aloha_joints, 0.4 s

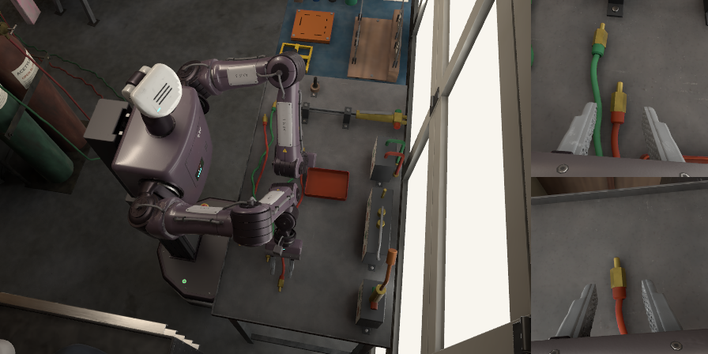R joints 113 5 -140 107 -76 11 89, 409 -227 50, 0 -60 -80, -100 0 0, 45. L joints 112 3 -139 106 -77 13 90, 408 210 51, 0 61 -80, 100 0 0, 45. Torso joints 732. Base. Camera 528 -597 1493, -14 43 -89, 98 19 -7
[1.957, 0.045, -2.428, 1.844, -1.342, 0.221, 1.572, 0.41, 1.967, 0.091, -2.452, 1.868, -1.327, 0.193, 1.549, 0.41, 0.732, 0.000, 0.000, 0.000]

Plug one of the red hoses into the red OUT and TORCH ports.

[1.871, 0.017, -2.456, 1.785, -1.315, 0.172, 1.593, 0.20, 1.881, 0.063, -2.480, 1.806, -1.300, 0.147, 1.561, 0.26, 0.732, 0.000, 0.000, 0.000]
